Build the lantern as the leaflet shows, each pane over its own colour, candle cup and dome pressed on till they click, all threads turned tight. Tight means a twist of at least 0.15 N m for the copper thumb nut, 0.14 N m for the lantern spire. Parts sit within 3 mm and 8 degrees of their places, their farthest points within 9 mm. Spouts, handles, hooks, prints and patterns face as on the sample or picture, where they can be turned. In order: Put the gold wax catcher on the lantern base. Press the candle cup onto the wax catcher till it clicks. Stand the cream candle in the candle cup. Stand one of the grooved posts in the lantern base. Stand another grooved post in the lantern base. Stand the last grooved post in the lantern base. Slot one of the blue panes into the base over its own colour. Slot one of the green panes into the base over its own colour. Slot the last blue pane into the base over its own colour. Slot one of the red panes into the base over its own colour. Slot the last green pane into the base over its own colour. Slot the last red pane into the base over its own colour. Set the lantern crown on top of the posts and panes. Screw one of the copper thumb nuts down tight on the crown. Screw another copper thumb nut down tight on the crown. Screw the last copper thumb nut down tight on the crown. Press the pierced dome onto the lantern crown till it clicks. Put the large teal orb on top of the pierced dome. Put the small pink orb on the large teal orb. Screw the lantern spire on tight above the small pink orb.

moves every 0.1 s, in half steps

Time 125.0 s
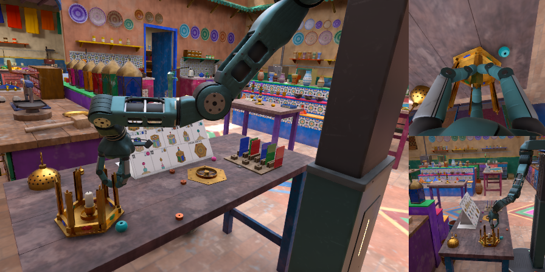C517 R439587414494600501490501401004t500492651i508505650m488507652e504521407

R504532499t500522486i474485479m530483477
R506532500
hold
hold
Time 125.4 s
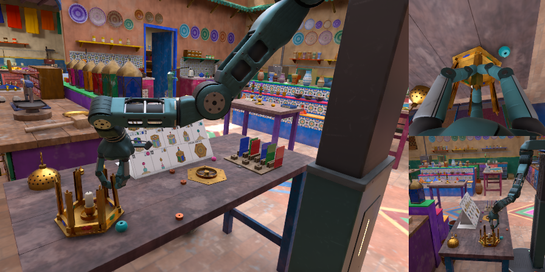C517 R439588414493600501490500401003t500493650i508504650m487507652e504521407

hold
R507530502t500525482i470483473m536479470
R507534502t500526481i469482471m537479468
R508534503t500526481m537478467
